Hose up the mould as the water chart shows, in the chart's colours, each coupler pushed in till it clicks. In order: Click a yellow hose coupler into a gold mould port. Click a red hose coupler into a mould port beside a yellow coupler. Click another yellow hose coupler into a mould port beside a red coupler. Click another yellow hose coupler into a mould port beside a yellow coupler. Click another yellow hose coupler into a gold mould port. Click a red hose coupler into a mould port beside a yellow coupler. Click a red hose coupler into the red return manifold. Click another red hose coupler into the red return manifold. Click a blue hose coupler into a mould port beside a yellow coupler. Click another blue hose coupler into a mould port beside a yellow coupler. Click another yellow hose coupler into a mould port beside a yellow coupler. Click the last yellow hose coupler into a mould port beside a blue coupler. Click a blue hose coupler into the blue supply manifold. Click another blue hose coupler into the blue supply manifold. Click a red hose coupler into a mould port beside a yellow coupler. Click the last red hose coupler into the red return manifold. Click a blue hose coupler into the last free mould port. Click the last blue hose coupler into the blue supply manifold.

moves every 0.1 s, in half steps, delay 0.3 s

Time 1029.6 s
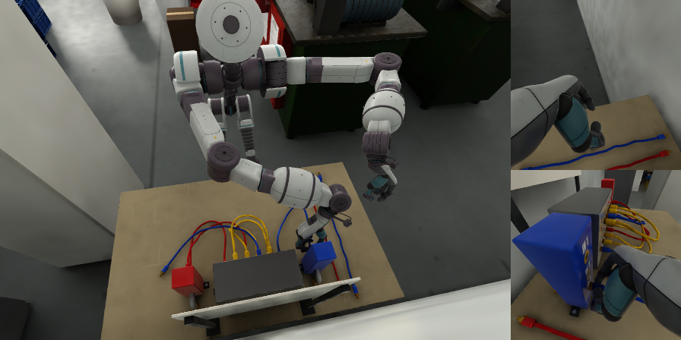C556 R564749323518588455402514487001t521542632i527572636m509556579e475680381 L624715361473579445411458484016t524467633i526416635m509446592e648659496

R505504487
R505500487
R501500492
R499502496
R498502502
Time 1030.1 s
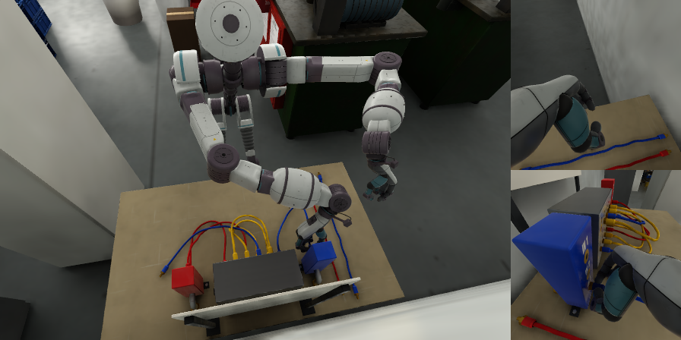C556 R564749323518587455402514487001t521542632i527572636m509556579e475684381 L624715361473579444411458484016t524467633i526416635m509446592e648659496

R499502504
R499502504
R499502504
hold
hold
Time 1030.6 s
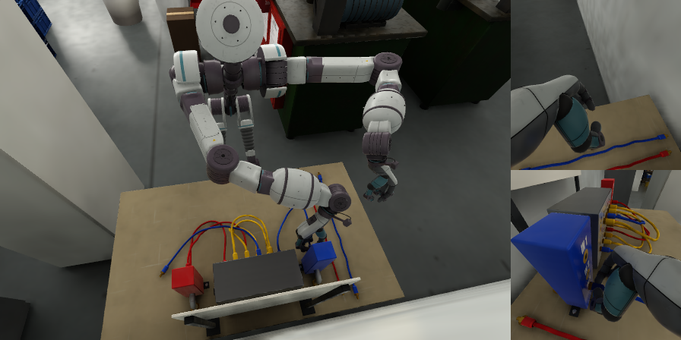C556 R564749323518587455402514487002t522542632i527572636m509556579e475683381 L624715361473579445411458484016t524467633i526416635m509446592e648659496

R500500500
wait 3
Rt502512495i502488494
Rt500502499i500498499
Rt500499500i500501500
hold
Rt500499500i500501500
Rt500499500i500501500
Rt500496500i499504500
Rt501491501i499510499m500499506
Rt502490500i499511499m500498509
Rt501495500i499507499m500498509
Rt501500500i500502500m500500507
